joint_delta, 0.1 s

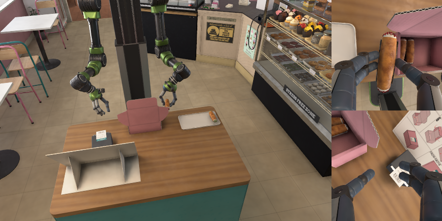R joints 15 7 95 37 -114 10, 555 -211 193, 53 37 -76, 81 -49 33, 45, tips 0 -31 145, 12 31 147, -12 30 146. L joints 14 -1 97 56 -94 70, 513 188 155, 33 -24 -91, -9 -97 22, 28, tips 0 23 145, 12 -22 147, -12 -23 147. Torso joints 781. Base. Camera 1808 10 1123, -78 10 -62, 16 99 -4

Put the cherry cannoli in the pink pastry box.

R500500500500500500499t500500500i500500500m500501500 L420481501540588545485t500495499i500505499m500504499 B500500500
